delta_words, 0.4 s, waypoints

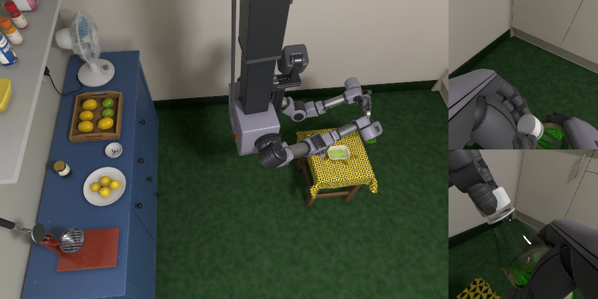R 828 1689 1119, -7 90 43, 92 -11 38, 28, tips 15 21 123, 22 63 124, 5 64 124, -13 73 121, -35 78 110. L 801 1590 1165, 28 76 -59, -61 -33 -72, 21, tips 14 -26 124, 22 -63 125, 5 -60 125, -12 -42 56, -28 -40 52. Base. Camera 2291, -1 87 50, 100 1 0

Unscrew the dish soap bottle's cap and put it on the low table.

R right 1 up 1 away 1 tipaway 0 close 15t502522496i501492498m500490495r498496499l500500500 L right 1 up 3 away 1 tipnear 9 ccw 27 tipleft 21 close 15t505465486i498520492m500517492r500500500l500500500 B500500500
